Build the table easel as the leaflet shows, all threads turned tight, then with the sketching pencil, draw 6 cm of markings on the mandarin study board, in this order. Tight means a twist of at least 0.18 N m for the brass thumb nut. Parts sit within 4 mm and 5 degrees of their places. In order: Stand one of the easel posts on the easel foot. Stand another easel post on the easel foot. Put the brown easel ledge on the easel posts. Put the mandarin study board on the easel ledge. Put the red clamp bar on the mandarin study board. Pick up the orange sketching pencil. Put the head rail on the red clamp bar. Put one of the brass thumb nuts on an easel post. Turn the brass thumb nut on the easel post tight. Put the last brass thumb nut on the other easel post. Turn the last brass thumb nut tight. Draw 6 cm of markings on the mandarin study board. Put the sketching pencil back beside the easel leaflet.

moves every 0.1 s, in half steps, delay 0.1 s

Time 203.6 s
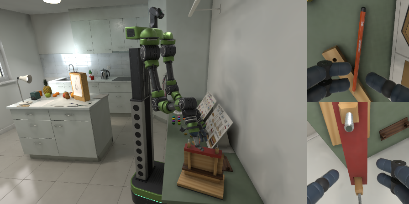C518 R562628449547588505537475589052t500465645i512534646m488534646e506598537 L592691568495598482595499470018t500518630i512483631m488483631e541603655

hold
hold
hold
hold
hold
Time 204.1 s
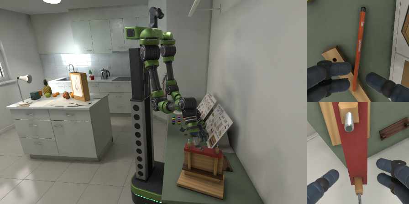C518 R562628449547588505537475589052t500465645i512534646m488534646e506598537 L592691568495598482595499470018t500518630i512483631m488483631e541603655

hold
hold
hold
hold
hold
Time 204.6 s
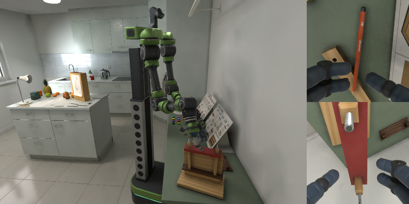C518 R562628449547588505537475589052t500465645i512534646m488534646e506598537 L592691568495598482595499470018t500518630i512483631m488483631e541603655

hold
hold
hold
L500506502506502506500
L500518502513504515500
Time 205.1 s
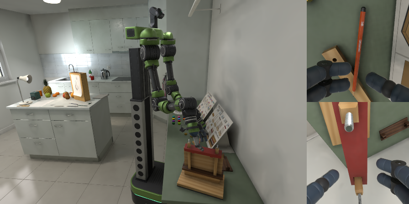C518 R562628449547588505537475589052t500465645i512534646m488534646e506598537 L592691568495598482595499470018t500518630i512483631m488483631e541603655

L500532500521506521500
L502542500525506525500
L502542502521506521500
L500538504
L498530504
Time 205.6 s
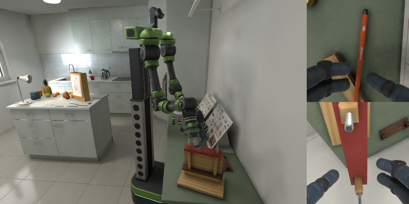C518 R562628449547588505538475589052t500465645i512534646m488534646e506598537 L592698569480598496593517467018t500518630i512483631m488483631e549598642

L498522504
L498514504
hold
L500502502500500500500
hold
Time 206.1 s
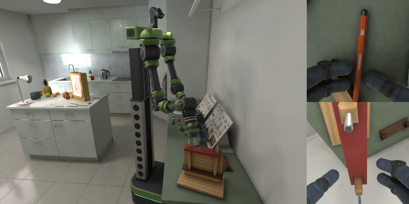C518 R562628449547588505537475589052t500465645i512534646m488534646e506598537 L591702569479598498593519467018t500518630i512483631m488483631e551597639

hold
hold
hold
hold
hold
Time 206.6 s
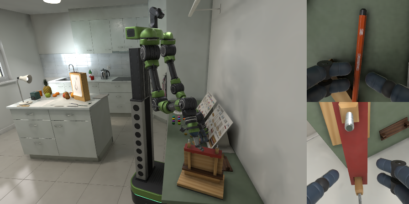C518 R562628449547588505537475589052t500465645i512534646m488534646e506598537 L592703569479598498592519467018t500518630i512483631m488483631e551597639

hold
hold
Lt500495500i500505500m500505500
hold
Lt500495500i500505500m500505500
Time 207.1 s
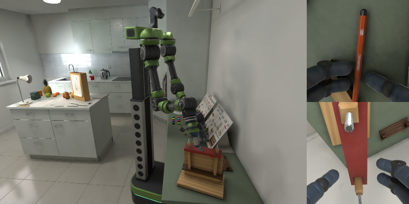C518 R562628449547588505537475589052t500465645i512534646m488534646e506598537 L592703569479598498592519467017t500518630i512484631m488484631e551597639

Lt500495500i500506500m500506500
Lt500495500i500505500m500505500
Lt500495500i500506500m500506500
Lt500498499i500502499m500502499
Lt500491493i500507495m500507495
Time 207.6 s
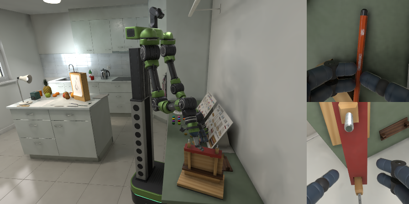C518 R562628449547588505537475589052t500465645i512534646m488534646e506598537 L592702569479598498592519467003t500511631i512491632m488491632e551597639

Lt500485487i500512491m500512491
Lt500483485i500514490m500514490
L498500504t500489492i500511493m500511493
L498496502t500489493i500512493m500512493
L498492502t500488493i500513493m500513493
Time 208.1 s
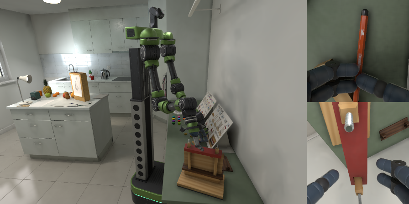C518 R562628449547588505537475589052t500465645i512534646m488534646e506598537 L592702569479598498593519467000t500507626i512492630m488492630e551597639

L498486502t500488492i500513492m500513492
L498480502i500513491
L496470504496500496500t500487491i500514491m500513491
L492460504492498492500
L484446505485496485500
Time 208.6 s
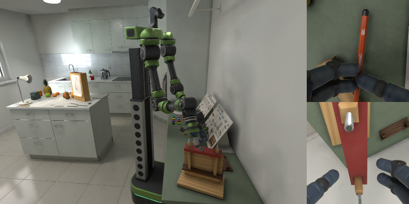C518 R562628449547588505537475589052t500465645i512534646m488534646e506598537 L591700569480598497593519467000t500507627i512493630m488493630e549598641

L478438505481496483500
L478442507481496483500
L482456507485496485500
L490474505
hold
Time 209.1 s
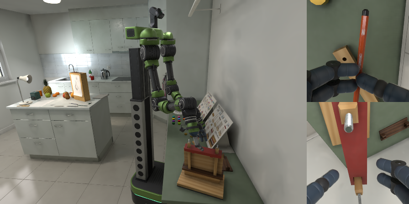C518 R561628449547588505537475589052t500465645i512534646m488534646e506598537 L588688569491599485595504468000t500507627i512493630m488493630e539604657

Lt500487492i500514490m500514490
L500498500
hold
hold
hold
